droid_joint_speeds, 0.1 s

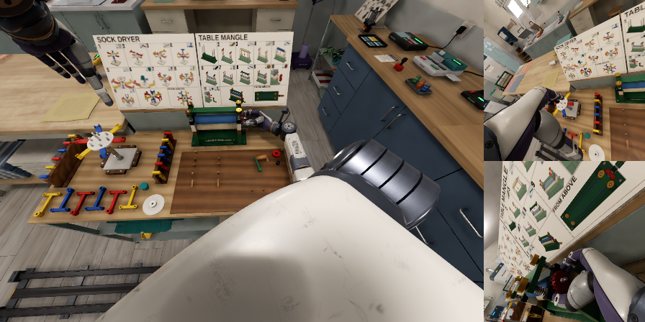R joints 4 19 31 74 98 -51 9, 570 -432 137, 59 81 -1, 80 -58 -18, 49, tips 15 14 124, 23 78 125, 7 79 125, -10 42 57, -22 41 52. L joints 105 18 -78 94 70 -96 73, 563 -5 477, 0 0 -100, -100 0 0, 96, tips 15 12 123, 21 -106 124, 4 -106 125, -13 -107 122, -28 -104 102. Torso joints 819. Base. Head -39 57. Camera 104 -44 691, 42 -34 -84, -63 -78 0

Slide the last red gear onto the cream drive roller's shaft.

[0.00, 0.00, 0.00, 0.00, 0.00, 0.00, 0.00, 0.47, 0.000, 0.000, 0.000, 0.000, 0.000, 0.000, 0.000, 0.000, 0.000, 0.001, -0.013, 0.003, 0.010, -0.031, 0.010, 0.00, 0.00, 0.00, 0.00, 0.00, 0.00, 0.00, 0.00, 0.000, 0.000, 0.000, 0.000, 0.000, 0.000, 0.000, 0.000, 0.000, 0.000, 0.000, 0.000, 0.000, 0.000, 0.000, 0.000, 0.000, 0.000, 0.00, 0.00, 0.00]
